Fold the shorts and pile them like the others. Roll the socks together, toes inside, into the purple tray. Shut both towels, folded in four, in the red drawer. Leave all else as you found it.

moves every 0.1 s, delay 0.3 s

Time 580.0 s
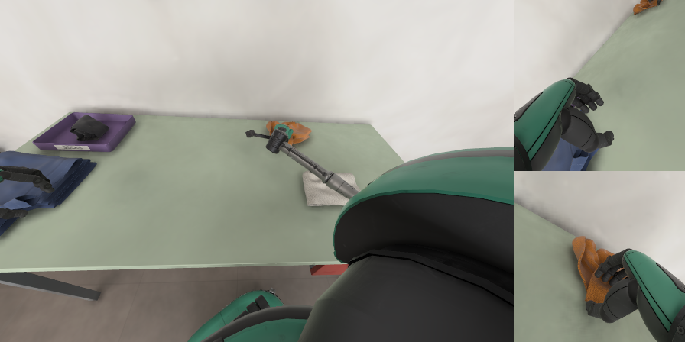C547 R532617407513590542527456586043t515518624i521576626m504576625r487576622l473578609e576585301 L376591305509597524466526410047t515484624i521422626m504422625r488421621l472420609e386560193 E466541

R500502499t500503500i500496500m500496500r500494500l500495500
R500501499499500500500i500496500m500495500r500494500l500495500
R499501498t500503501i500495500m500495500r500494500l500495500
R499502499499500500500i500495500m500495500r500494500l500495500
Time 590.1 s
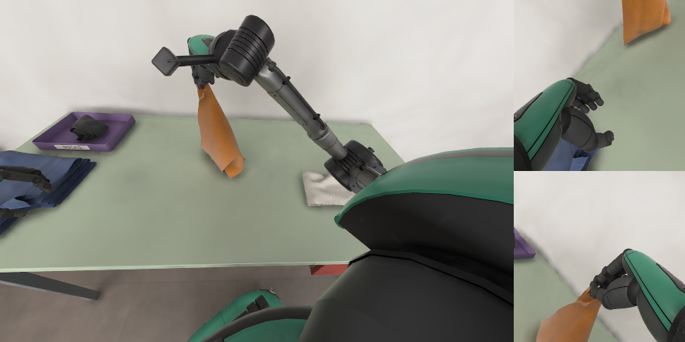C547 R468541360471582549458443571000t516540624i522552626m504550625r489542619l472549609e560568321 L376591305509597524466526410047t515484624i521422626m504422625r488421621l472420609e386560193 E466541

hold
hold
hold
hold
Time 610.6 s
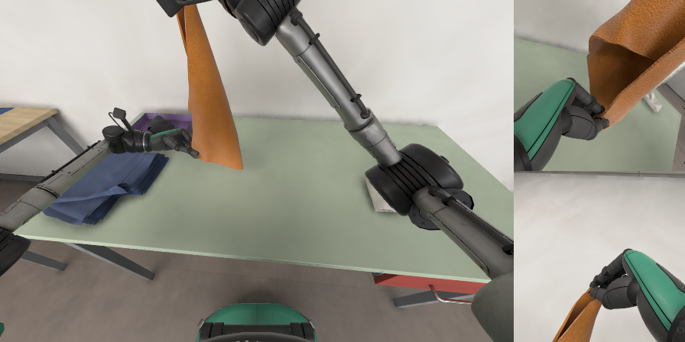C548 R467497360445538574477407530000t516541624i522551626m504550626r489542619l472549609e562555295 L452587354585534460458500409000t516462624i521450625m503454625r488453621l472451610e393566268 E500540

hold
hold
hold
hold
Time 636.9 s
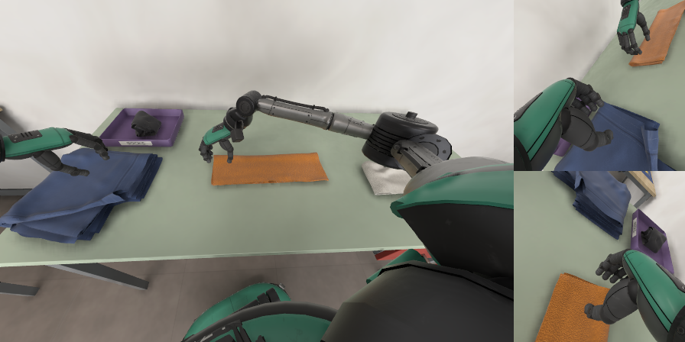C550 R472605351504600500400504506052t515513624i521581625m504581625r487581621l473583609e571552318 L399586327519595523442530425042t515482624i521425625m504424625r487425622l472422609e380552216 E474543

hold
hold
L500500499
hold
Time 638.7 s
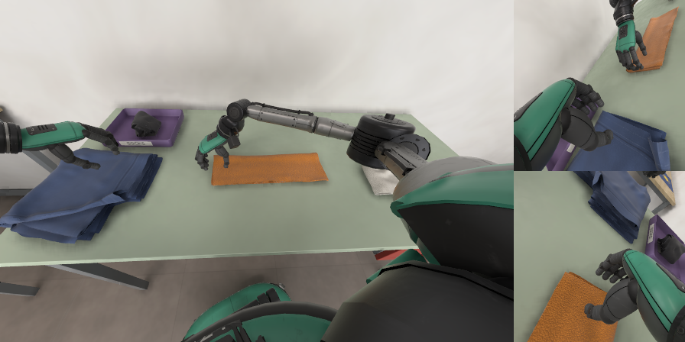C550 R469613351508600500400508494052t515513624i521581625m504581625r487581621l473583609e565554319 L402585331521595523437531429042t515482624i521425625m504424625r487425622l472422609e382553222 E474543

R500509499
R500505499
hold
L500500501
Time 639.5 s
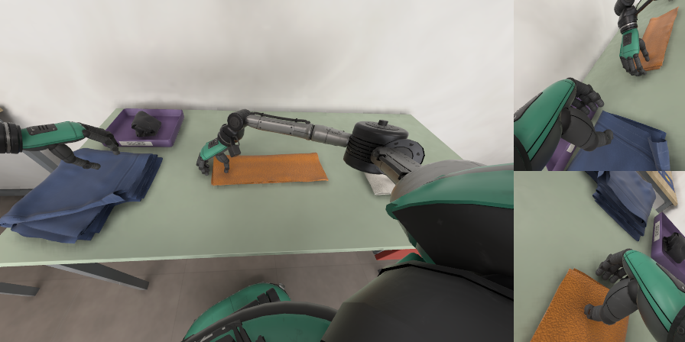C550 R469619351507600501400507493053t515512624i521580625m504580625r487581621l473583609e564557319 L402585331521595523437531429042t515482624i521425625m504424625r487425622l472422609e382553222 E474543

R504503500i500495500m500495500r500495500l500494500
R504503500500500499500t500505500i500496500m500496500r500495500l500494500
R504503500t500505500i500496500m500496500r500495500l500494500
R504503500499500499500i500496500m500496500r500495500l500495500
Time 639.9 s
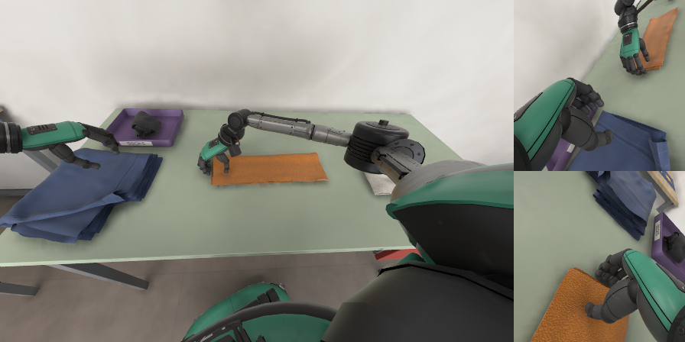C550 R469619351507600501401507493046t515515624i521577625m504575625r487576622l473577609e564557319 L402585331521595523437531429042t515482624i521425625m504424625r487425622l472422609e382553223 E474543

R504503500t500505500i500496500m500496500r500495500l500495500
R504503500500500498500i500496500m500496500r500495500l500495500
R504503500t500505500i500496500m500496500r500495500l500495500
R503503500t500504500i500496500m500495500r500495500l500495500
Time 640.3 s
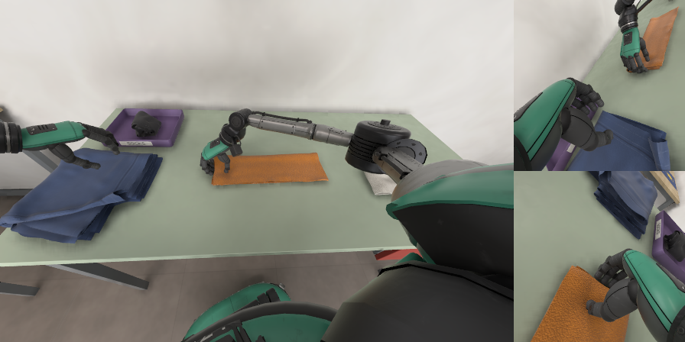C550 R471619351508600501401508493036t515520624i521572625m504570625r487570622l473569609e565557318 L402585331521595523437531429042t515482624i521425625m504424625r487425622l472422609e382553223 E474543

R504503500500500498500t500505500i500496500m500495500r500495500l500495500
R504503500t500505500i500496500m500495500r500495500l500496500
R504503500500499498500t500505500i500496500m500495500r500495500l500496500
R504503500500500498500t500505500i500496500m500495500r500495500l500495500
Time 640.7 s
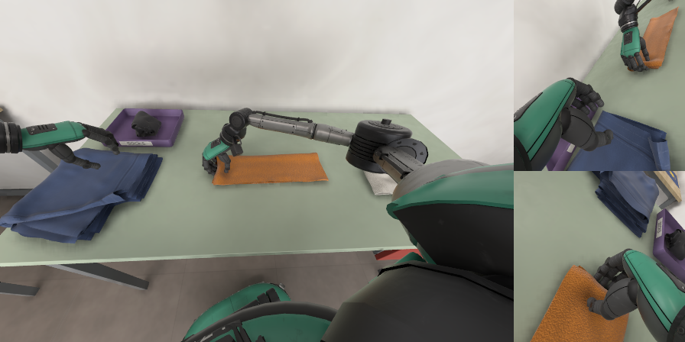C550 R472619351510600501401510493027t515524624i521568625m504565625r487563622l473563609e565557319 L402585331521595523437531429042t515482624i521425625m504424625r487425622l472422609e382553223 E474543

R504503500500500497500t500505500i500496500m500495500r500495500
R504503500500500496500t500505500i500495500m500495500r500495500l500495500
R503503500500500496500t500505500i500495500m500495500r500495500l500495500
R503503500500500496500t500505500i500495500m500494500r500495500l500495500
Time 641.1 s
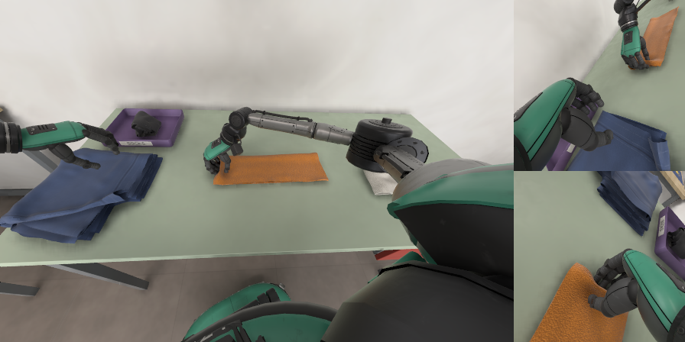C550 R473619351513599501401513493016t515530624i521564625m504559625r487557622l472557609e565556319 L402585331521595523437531429042t515482624i521425625m504424625r487425622l472422609e382553223 E474543

R504504500500500495500t500506500i500494500m500494500r500494500l500496500
R504504500500500494500t500503500i500494500m500493499
R504504500500500495500t501503499i500493500m500493499
Ri500492499
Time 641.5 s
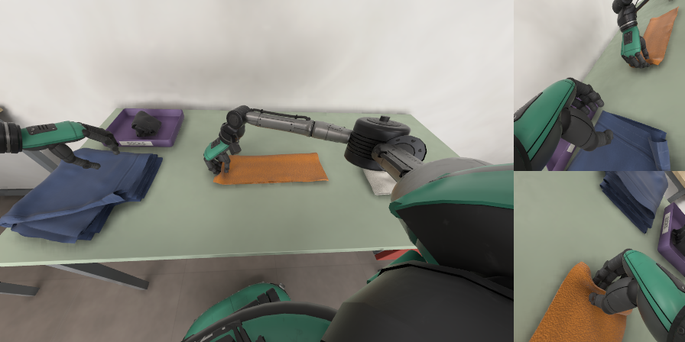C550 R474618351518598501402518493009t515532625i521559626m504554626r487551622l472551609e564556319 L402585331521595523437531429042t515482624i521425625m504424625r487425622l472422609e382553223 E474543

Ri500491498
Rt501517496m501495497
R502503500t504534488i499485494m501491495
Rt506548477i498478488m502487492
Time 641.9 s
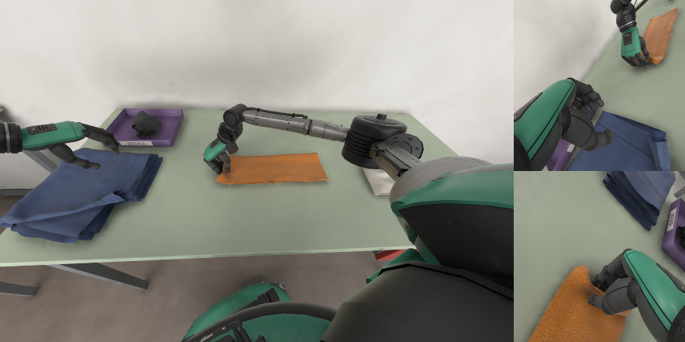C550 R475618351522597502403523493008t514529626i521553626m504550627r487548622l472549609e562555320 L402585331521595523437531429042t515482624i521425625m504424625r487425622l472422609e382553222 E474543

Rt507551473i496475487m502485491
hold
R501500500
R501496500500500501500i497475487
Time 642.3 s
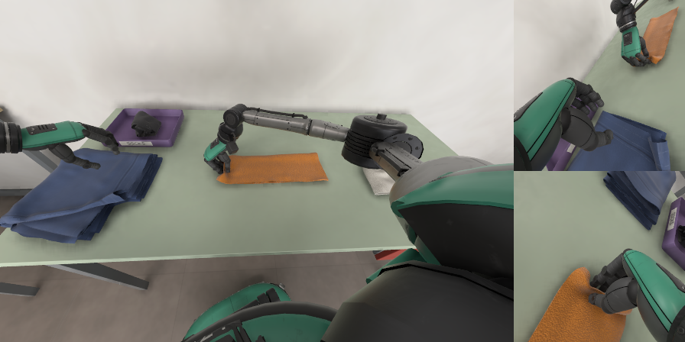C550 R475619352523597502403523493004t514531626i522550626m503549627r487548622l472549609e562555320 L402585331521595523437531429042t515482624i521425625m504424625r487425622l472422609e382553223 E474543

R501489501500500503500
R502482501499500504500t507548473
R503478501499500505500e511491500
R505477501500500505500
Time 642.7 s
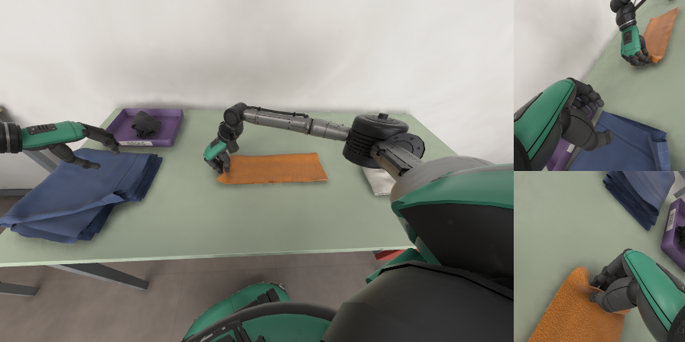C550 R475617351522597502403522493002t514533625i521551626m503550627r487549622l472549609e562554320 L402585331521595523437531429042t515482624i521425625m504424625r487425622l472422609e382553222 E474543

R507477502500500505500
R510478502499500506500
R511480503499500506500
R512483502499500505500
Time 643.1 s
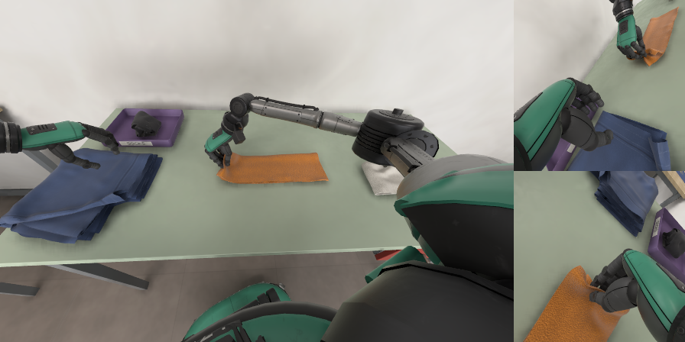C550 R476608352515599502401515493002t514534625i521551626m503550627r487549622l472549609e567552320 L402585331521595523437531429042t515482624i521425625m504424625r487425622l472422609e382553222 E474543

R511486502499500504500
R509490501
R505494501500500501500
hold
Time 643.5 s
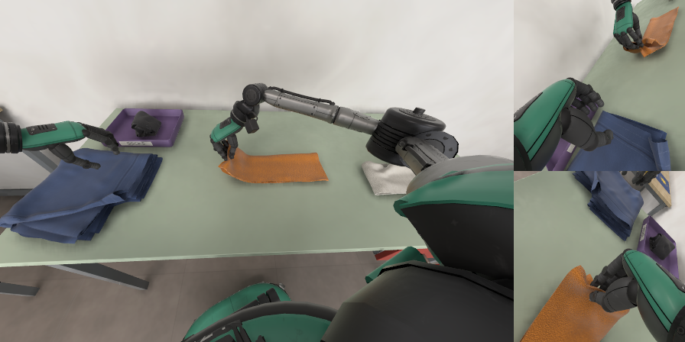C550 R480600353507600501401507493002t514534625i521551626m503551627r487549622l472549609e574550318 L402585331521595523437531429042t515482624i521425625m504424625r487425622l472422609e382553222 E474543

hold
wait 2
R498504499500500501500
R495509499
R492515498500500502500
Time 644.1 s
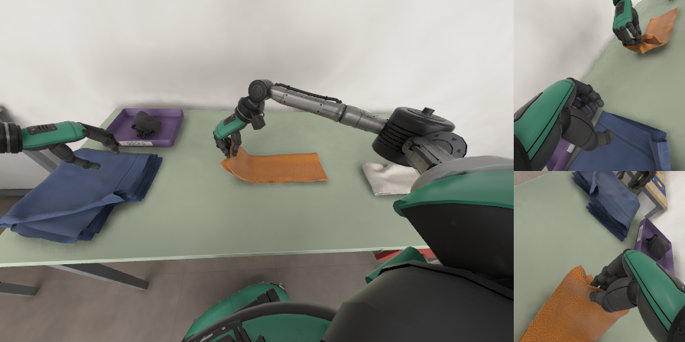C550 R482598353506600501400506493002t514534625i521551626m503551627r487549622l472549609e576549317 L402585331521595523437531429042t515482624i521425625m504424625r487425622l472422609e382553222 E474543

R490518498500500503500
R490519497500500503500
R490517497
R492514498500501502500
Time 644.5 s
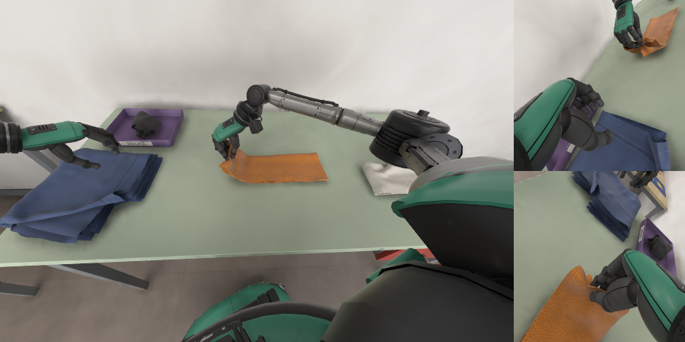C550 R480602353504600500400504492002t514534625i521551626m503551627r487549622l472549609e575551317 L402585331521595523437531429042t515482624i521425625m504424625r487425622l472422609e382553222 E474543

R494510498
R497505499500500501500
hold
hold
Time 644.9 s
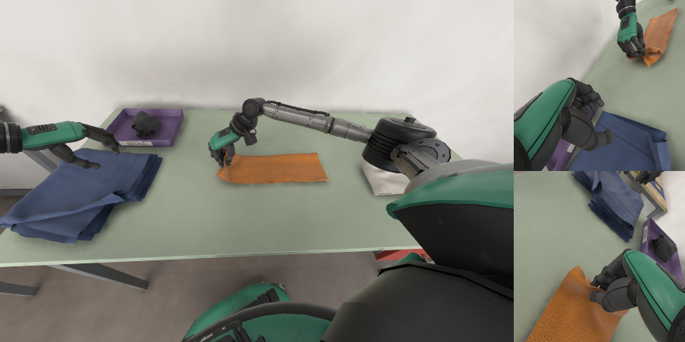C550 R476609352501600500400501493002t514534625i521551626m503551627r487549622l472549609e573554317 L402585331521595523437531429042t515482624i521425625m504424625r487425622l472422609e382553222 E474543

hold
R499499500t506542477i498479489m502488492r500501500l499503501
R498499499t503519492i499502499m501506498r499512501l497513502
R498499499t501488499i500523500m501523499r498528500l499530501
R498499500t501474500i501529499m501529500r500527500l501529500
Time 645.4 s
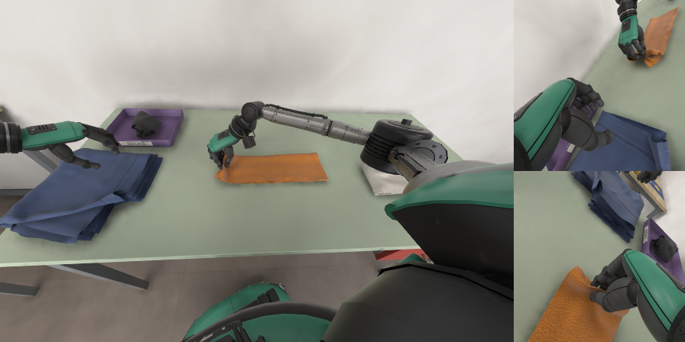C550 R475611352500600500400500493002t514534625i521552626m502551627r487549623l472549609e572555317 L402585331521595523437531429042t515482624i521425625m504424625r487425622l472422609e382553222 E474543

R498499500t500469500i500527498m502523498r502516499
R497499500t500484500i500512499m502512499r502510498l502509498
R497499499t500496500m501503499e498497502
R497499499 Le499497499
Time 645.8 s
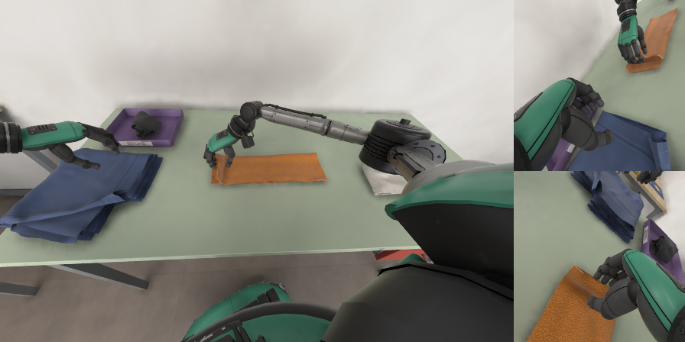C550 R474611352500600500400500493043t515519625i521577626m502577626r486576623l471580611e572555317 L402585331521595523437531429042t515482624i521425625m504424625r487425622l472422609e382553222 E474543

Rt500501500i500499500
R498499500
R498500500
R497499499
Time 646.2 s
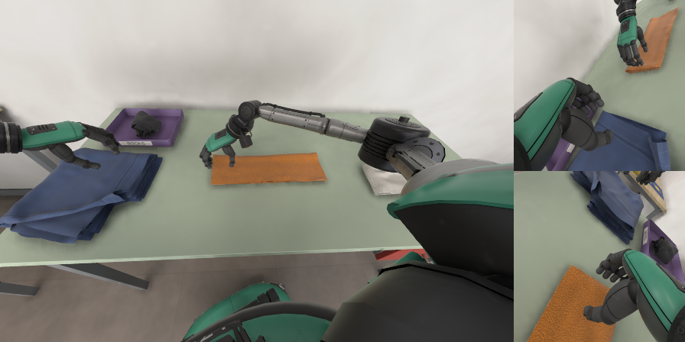C550 R473610351500600500400500493058t515510625i521584625m504583625r488583621l473585609e571554317 L402585331521595523437531429042t515482624i521425625m504424625r487425622l472422609e382553222 E474543

R497499499
hold
R498499500
R498499500
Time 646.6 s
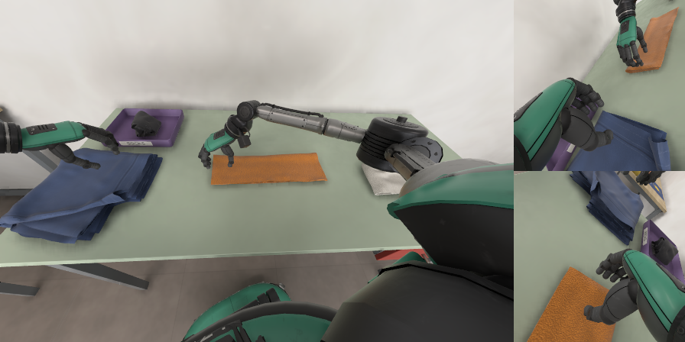C550 R472610351500600500400500493058t515511624i521583625m504583625r488583621l473586609e570555318 L402585331521595523437531429042t515482624i521425625m504424625r487425622l472422609e381552222 E474543

R497499500
hold
hold
hold
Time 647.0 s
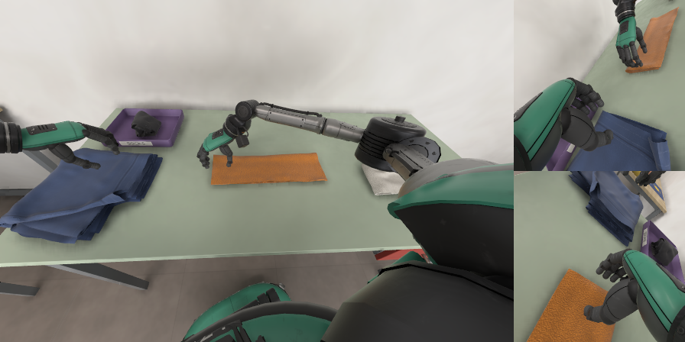C550 R471610351500600500400500493058t515511624i521583625m504583625r488584621l473586609e569555318 L402585331521595523437531429042t515482624i521425625m504424625r487425622l472422609e381552222 E474543

R501503499t500501500i500499500m500499500r500496500l500496500
R503506499t501512499i500494500m500497500
R505511500t500502500i500497500m500498500r500498500l500499500
R506513500t500507500i500495500m500497500r500499500l500499500
R504514500t500498500i500499500
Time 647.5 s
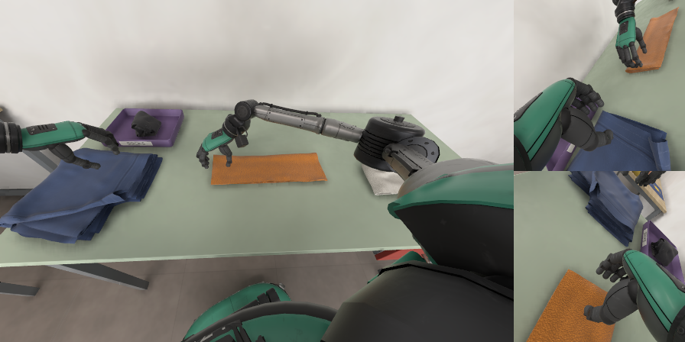C550 R471610351500600500400500493057t515511624i521583625m504583625r488583621l473584609e569555318 L402585331521595523437531429042t515482624i521425625m504424625r487425622l472422609e381552222 E474543

R502513500
R500511500t500497500i500501500
R500508500
hold
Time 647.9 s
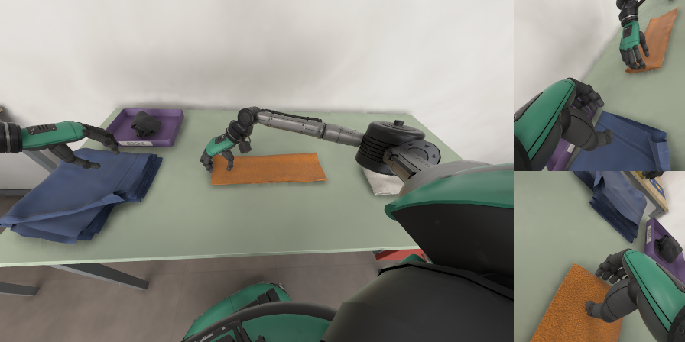C550 R473615351500600500400500493046t515517624i521578625m504580625r488580621l473582609e570557317 L402585331521595523437531429042t515482624i521425625m504424625r487425622l472422609e381552222 E474543

hold
Rm500500501
Rt499499501i500501501
R501504500t499502501i500498501m500498501r500497500l500497500
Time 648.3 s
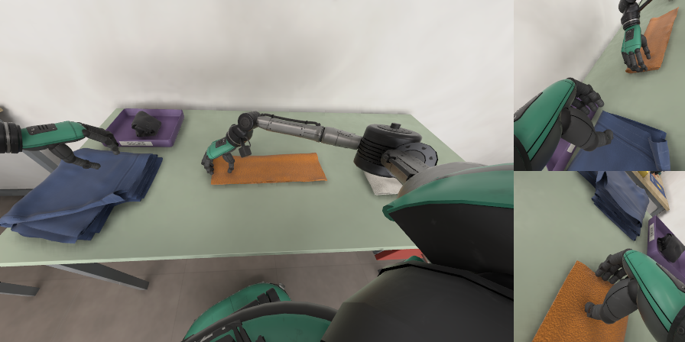C550 R473618351500600500400500493048t515515624i521578625m504579625r488580621l473581609e570558317 L402585331521595523437531429042t515482624i521425625m504424625r487425622l472422609e381552223 E474543

R502504500t500505500i500495500m500495500r500495500l500495500
R503504500i500494500m500495500r500495500l500495500
R504504500t500505500i500494500m500495500r500495500l500495500
R504504500t499505500i500494500m500495500r500495500l500495500
R505504500i500494500m500495500r500495500l500495500
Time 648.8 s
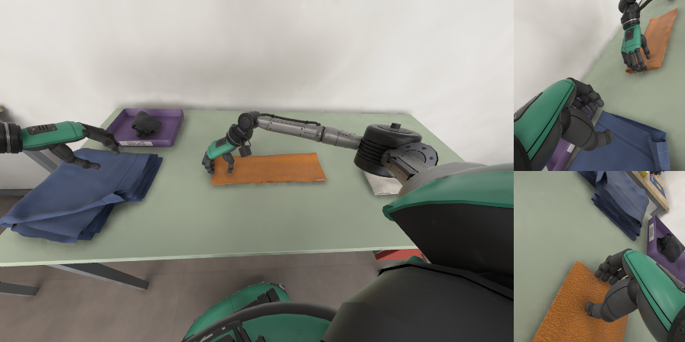C550 R473618352500600500400500493043t515517625i521575626m504575625r488576621l473577609e570558317 L402585331521595523437531429042t515482624i521425625m504424625r487425622l472422609e381552223 E474543

R505504500t499505500i500494500m500495500r500496500l500495500
R505504500t500505500i500494500m500496501r500495500l500495500
R504504500t500505500i500493500m500496501r500496500l500495500
R504504500t500505500i500493500m500495500r500496500l500495500
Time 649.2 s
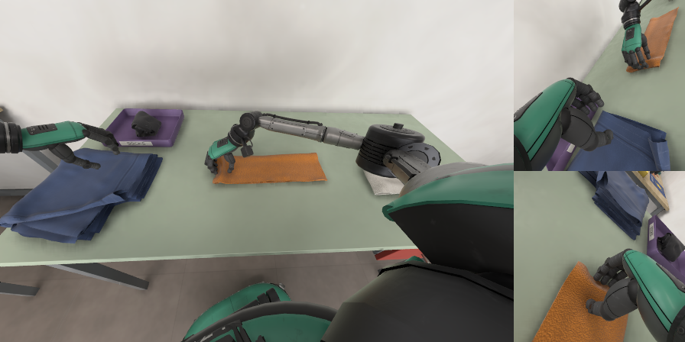C550 R474618352500600500400500493032t515521625i521568626m504569625r488570621l473571609e571558317 L402585331521595523437531429042t515482624i521425625m504424625r487425622l472422609e381552223 E474543

R504504500t500505500i500493500m500495500r500496500l500495500
R504504500t499506500i500492499m500495500r500496500l500495500
R504504500t499506500i500492499m500495500r500495500l500495500
R505505500t499507499i500491499m500495500r500495500l500495500
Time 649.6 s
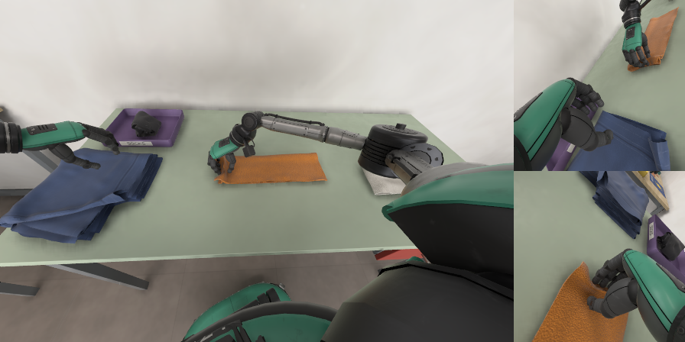C550 R475618352500600500400500493020t516526625i521561626m504563625r488565621l473565609e572558316 L402585331521595523437531429042t515482624i521425625m504424625r487425622l472422609e381552222 E474543

R505505500t500508499i500497499m500495500r500495500l500495500
R505505500t500503499m500494499r500495500l500495500
R506505500t500503499m500493499r500495500l500495500
R506505500t500505499i500495499m500498499r500494500l500495500
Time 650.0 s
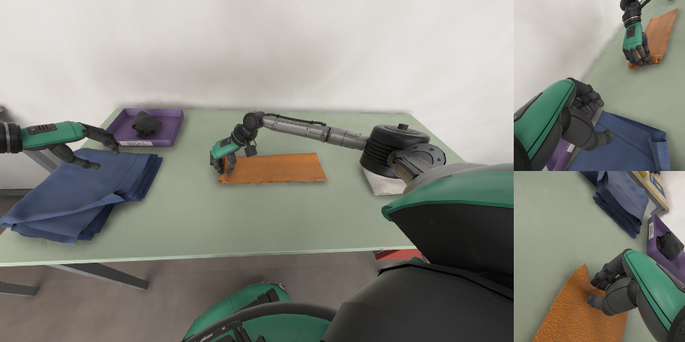C550 R476618352500600500400500493013t515529625i521557627m504558626r488559621l473558609e573557316 L402585331521595523437531429042t515482624i521425625m504424625r487425622l472422609e381552223 E474543

R505505500t502521494i499487496m500495498r500494500
Rt504537485i498479491m501491495
Rt507546475i498473486m501487493
Ri495475487r500497500l500499500
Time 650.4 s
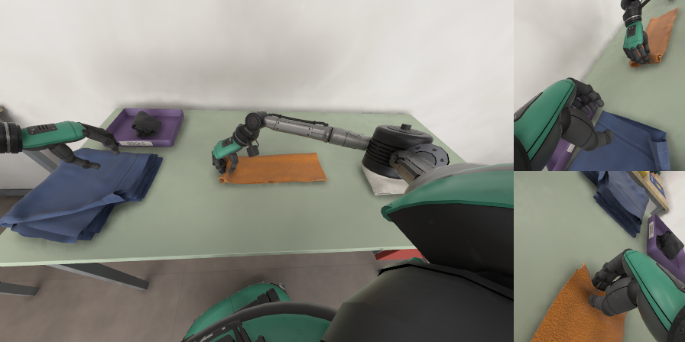C550 R478618352500600501400500493011t514530625i521557627m504555626r488552622l472552609e574557316 L402585331521595523437531429042t515482624i521425625m504424625r487425622l472422609e381552223 E474543

Ri493477488
Ri496474487m501486493l500498500
Rt507544476
R502504500
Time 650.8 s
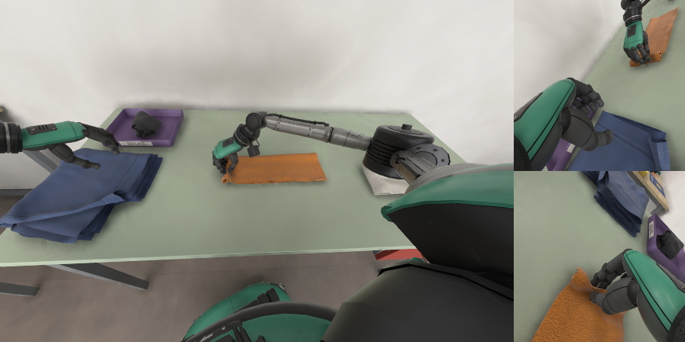C550 R478618352500600501400500493005t514534624i522554626m504555625r487550623l472550609e574557316 L402585331521595523437531429042t515482624i521425625m504424625r487425622l472422609e381552223 E474543

R502500500
R502495500499500498500t507544475i496473486m499485493
R501488500
R501482500500500498500
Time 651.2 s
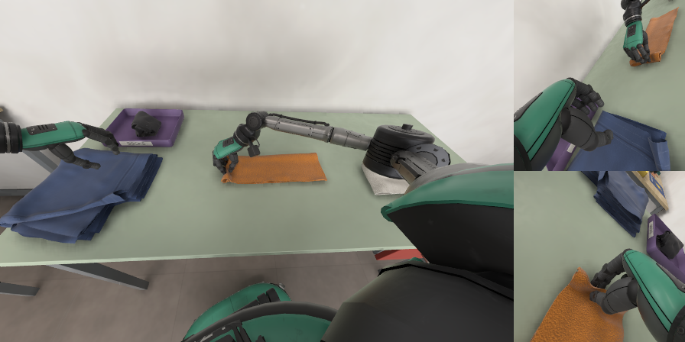C550 R478618352500600501400500493005t514535624i522554626m506555626r487550623l472549609e574557316 L402585331521595523437531429042t515482624i521425625m504424625r487425622l472422609e381552222 E474543

R503479501e503488503
R505477501500500500500
R507478502500500502500
R509479502500500503500
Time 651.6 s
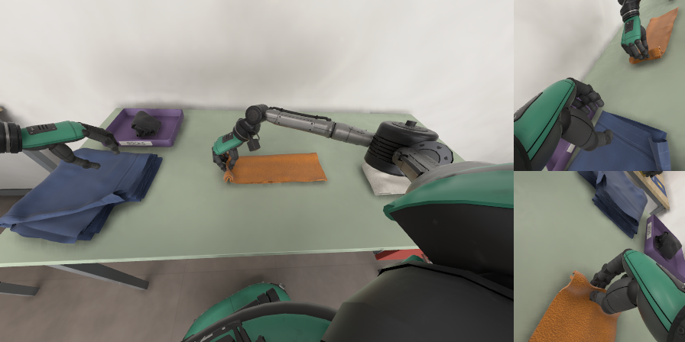C550 R479612352502600500400502493005t515535624i522554626m506554626r487550623l472549609e575555316 L402585331521595523437531429042t515482624i521425625m504424625r487425622l472422609e381552222 E474543

R512481503499500503500
R512484502499500502500
R510488502500500502500
R507491502i496472486
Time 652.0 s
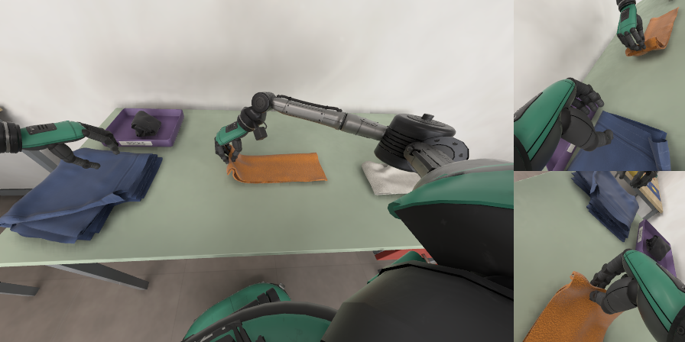C550 R482603353499600500400499493005t515535624i522554626m506555626r487550623l472549609e578551316 L402585331521595523437531429042t515482624i521425625m504424625r487425622l472422609e381552222 E474543

R504495500t507544475
hold
Rt507545475
hold
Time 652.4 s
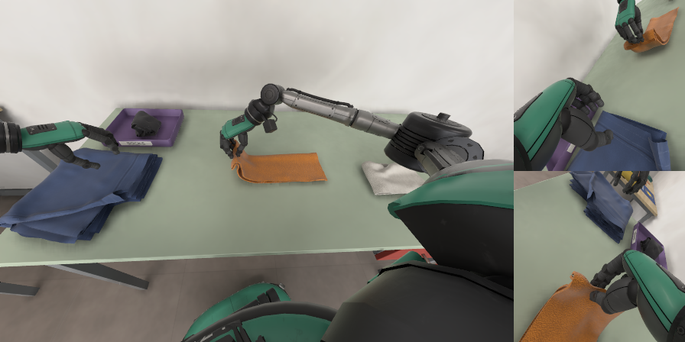C550 R486598353497600500400497493005t514535624i522554626m506554626r487550623l472549609e582550314 L402585331521595523437531429042t515482624i521425625m504424625r487425622l472422609e381552222 E474543

hold
R503497501499500501500
R507493501
R511489501500500502500
R514486501500500503500
R517485502500500504500
